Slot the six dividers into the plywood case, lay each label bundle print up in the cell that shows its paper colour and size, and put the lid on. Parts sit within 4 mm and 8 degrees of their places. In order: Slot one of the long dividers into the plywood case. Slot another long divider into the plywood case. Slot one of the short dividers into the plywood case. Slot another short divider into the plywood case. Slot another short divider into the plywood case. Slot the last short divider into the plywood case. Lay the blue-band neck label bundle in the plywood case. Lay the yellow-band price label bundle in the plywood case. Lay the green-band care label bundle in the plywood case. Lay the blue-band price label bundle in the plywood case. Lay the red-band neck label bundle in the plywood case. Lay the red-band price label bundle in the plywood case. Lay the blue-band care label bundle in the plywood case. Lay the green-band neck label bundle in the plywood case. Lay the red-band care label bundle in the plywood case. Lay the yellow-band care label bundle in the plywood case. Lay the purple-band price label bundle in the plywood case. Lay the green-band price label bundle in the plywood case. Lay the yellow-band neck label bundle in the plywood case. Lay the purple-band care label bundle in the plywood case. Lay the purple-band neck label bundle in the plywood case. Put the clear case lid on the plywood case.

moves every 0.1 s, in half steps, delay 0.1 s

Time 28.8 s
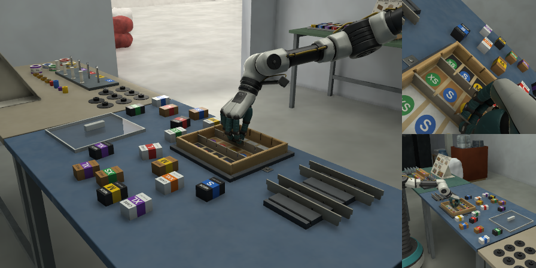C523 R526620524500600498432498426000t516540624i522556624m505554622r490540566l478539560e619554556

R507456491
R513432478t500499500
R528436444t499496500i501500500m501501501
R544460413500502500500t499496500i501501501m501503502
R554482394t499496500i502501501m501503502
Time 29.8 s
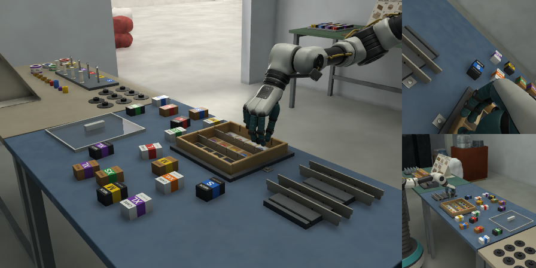C523 R542608490500600499431499428013t515533624i523561625m506561625r490540566l478539560e626566551

R552498390500502500500
R554498389
R554498389
R553500392503502501500
R547506403
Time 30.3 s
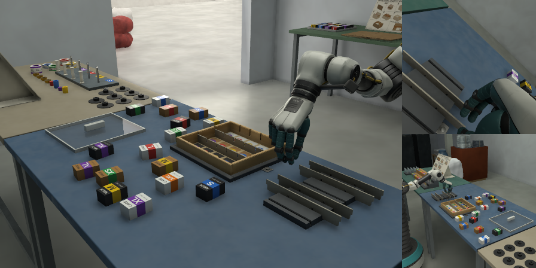C523 R555608463499600499430499429014t515532624i523561625m506561625r490540566l478539560e636583521

R538512421
R523510455500500500500
hold
hold
hold
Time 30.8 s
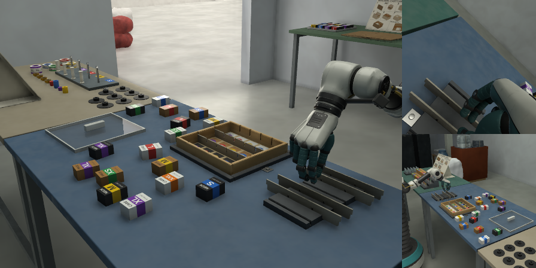C523 R561611450499600500429499430014t515532624i523561625m506561625r490540566l478539560e641587508

hold
R502520499
R503542501
R503552503
R501542502
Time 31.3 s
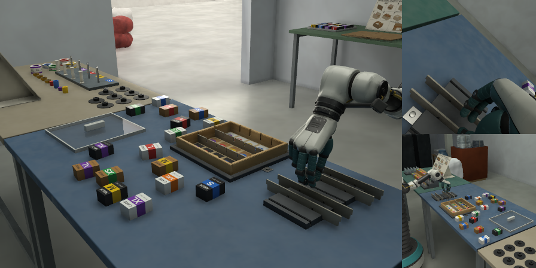C523 R561616450499600500429499430014t515532624i523561625m506561625r490540566l478539560e643587509

R502524499
R502508499
hold
hold
hold
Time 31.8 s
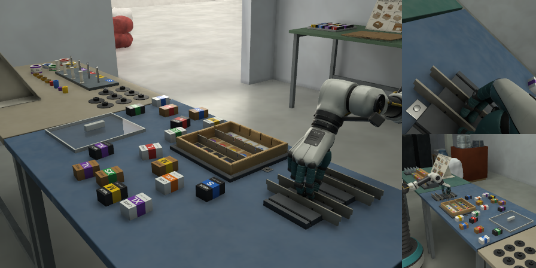C523 R561621450499600500429499429014t515532624i523561625m506561625r490540566l478539560e644588509

Rt500504501i498496499m499495498
hold
Rt500505500i498496499m499495498
Rt501508498i499496499m499496498
Rt501509498i500496499m499496498
Ri500496498m500496498
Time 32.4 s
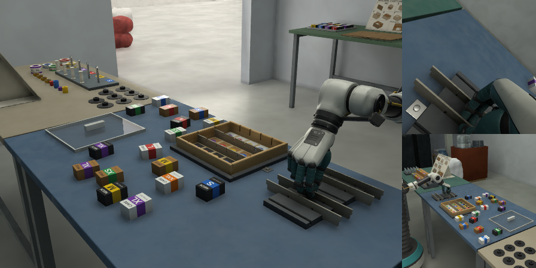C523 R561621450499600500429499430001t516540624i521556624m504555622r490540566l478539560e644588509

Rt501508498i500495498m500496499
Rt501510497
Rt501512496
Rm500496498
Rt500512495m500495497
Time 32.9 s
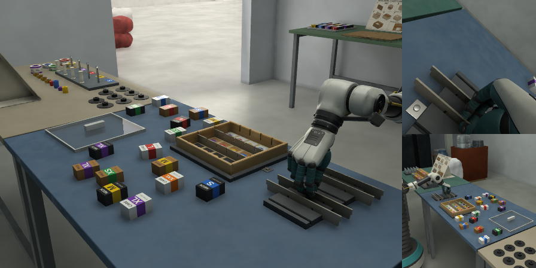C523 R561621450499600500429499429000t516541624i521555624m504554623r490540566l478539560e644588509

Rt500513495
hold
hold
R501460502500502500500
R497428508500506500500
R484424525501518502500
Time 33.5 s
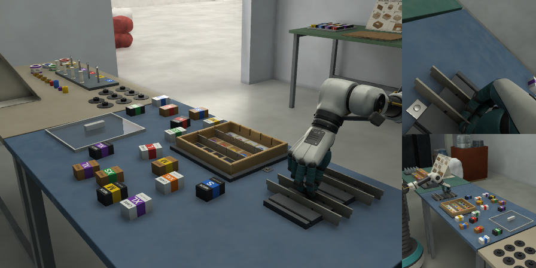C523 R561619450499600500429499430000t516541624i521556624m504554622r490540566l478539560e643588509

R474448544503532501500
R466470558503540501500
R462484564503542501500
R461494566503542501500
R459498567503542501500
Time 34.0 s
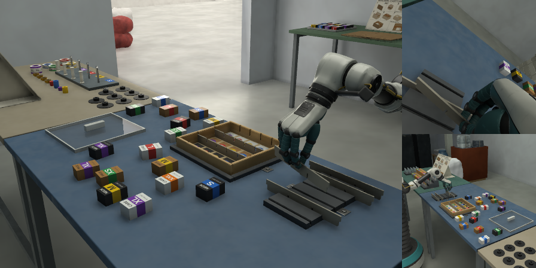C523 R553607463498600501412499453000t516541624i522556624m504553622r490540566l478539560e637585516

R461498566503542501500
R461496566503542501500
R460496564503542501500
R458496565503542501500
R459496567503542501500
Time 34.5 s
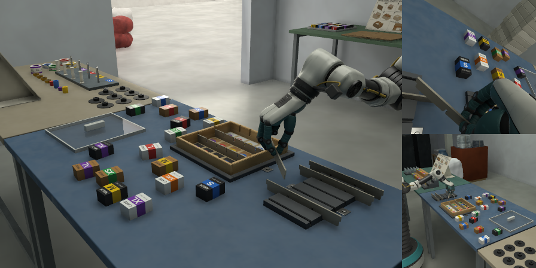C523 R542607480499600503401499488000t516541624i522556624m504553622r490540566l478539560e632581523

R461496566504542500500
R459496567504542500500
R458496565504542500500
R460496564503542501500
R460496564502542499500
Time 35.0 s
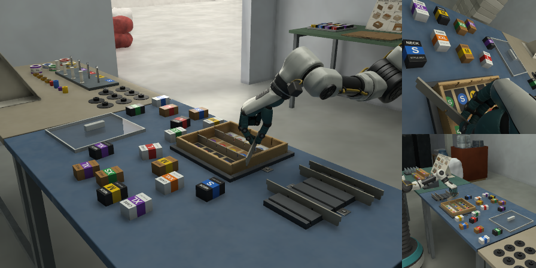C523 R532608497501600506403499524000t516541624i522556624m504553622r490540566l478539560e625576524

R459496567504542499500
R459496567504542499500
R461496566503542501500
R461498566503542501500
R462500564504536499500
